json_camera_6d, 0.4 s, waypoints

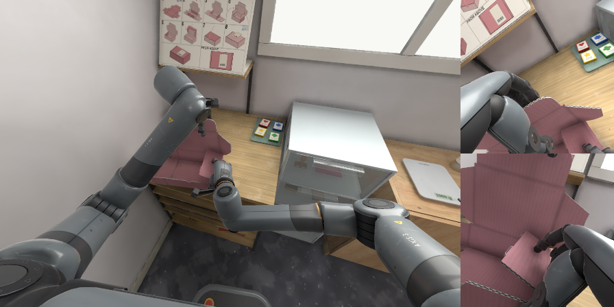R -67 80 678, -34 25 91, 20 -92 33, 63, tips 18 -9 122, 28 96 126, 6 44 75, -13 40 67. L -90 -95 597, 5 68 73, -9 74 -67, 47, tips 17 -15 124, 26 -78 125, 6 -79 124, -15 -79 121. Base. Camera 1377, 0 -68 -73
{"right": {"position": [-0.067, 0.080, 0.678], "rotation": [-0.919, -0.296, -0.262, 0.202, -0.922, 0.331], "gripper": 0.063, "thumb": [0.018, -0.009, 0.122], "index": [0.028, 0.096, 0.126], "middle": [0.006, 0.044, 0.075], "ring": [-0.013, 0.040, 0.067]}, "left": {"position": [-0.090, -0.095, 0.597], "rotation": [0.995, 0.034, -0.098, -0.091, 0.735, -0.672], "gripper": 0.047, "thumb": [0.017, -0.015, 0.124], "index": [0.026, -0.078, 0.125], "middle": [0.006, -0.079, 0.124], "ring": [-0.015, -0.079, 0.121]}, "base": [0.000, 0.000, 0.000]}

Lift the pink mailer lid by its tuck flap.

{"right": {"position": [-0.066, 0.080, 0.679], "rotation": [-0.921, -0.293, -0.257, 0.199, -0.920, 0.336], "gripper": 0.060, "thumb": [0.018, -0.008, 0.122], "index": [0.027, 0.092, 0.126], "middle": [0.006, 0.044, 0.077], "ring": [-0.013, 0.040, 0.067]}, "left": {"position": [-0.096, -0.073, 0.574], "rotation": [0.995, 0.033, -0.093, -0.087, 0.732, -0.676], "gripper": 0.046, "thumb": [0.017, -0.016, 0.124], "index": [0.026, -0.078, 0.125], "middle": [0.006, -0.078, 0.125], "ring": [-0.015, -0.078, 0.121]}, "base": [0.000, 0.000, 0.000]}
